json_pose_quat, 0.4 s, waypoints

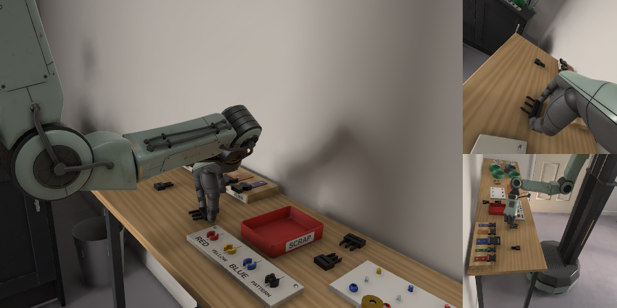R 501 116 20, 0 0 -100, 32 95 0, 24, tips 20 26 148, 20 87 150, 8 52 83, -13 48 74. Camera 9 -523 437, 63 71 -33, 76 -65 3
{"arm": {"position": [0.501, 0.116, 0.020], "rotation": [0.000, 0.161, 0.987, 0.001], "gripper": 0.024, "thumb": [0.020, 0.026, 0.148], "index": [0.020, 0.087, 0.150], "middle": [0.008, 0.052, 0.083], "ring": [-0.013, 0.048, 0.074]}}

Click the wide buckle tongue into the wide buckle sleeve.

{"arm": {"position": [0.503, 0.119, 0.055], "rotation": [0.001, 0.236, 0.972, 0.001], "gripper": 0.010, "thumb": [0.021, 0.045, 0.144], "index": [0.023, 0.067, 0.145], "middle": [0.008, 0.052, 0.077], "ring": [-0.013, 0.050, 0.070]}}
